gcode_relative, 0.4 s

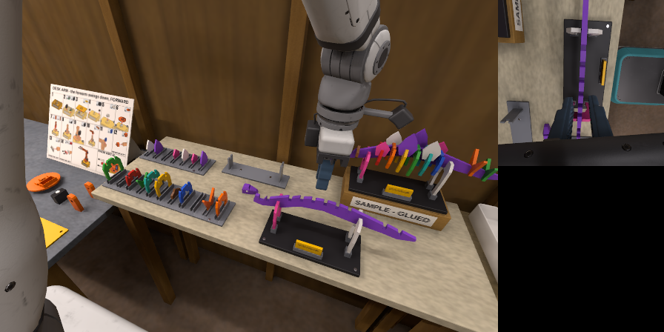R 482 -183 176, 0 0 -100, -99 -14 0, 19. Base. Camera 109 -178 471, 74 29 -61, 37 -93 1

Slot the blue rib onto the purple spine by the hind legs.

G91 G1 X1.6 Y64.3 Z-15.3 A0.0 B0.0 C16.0 S21.7
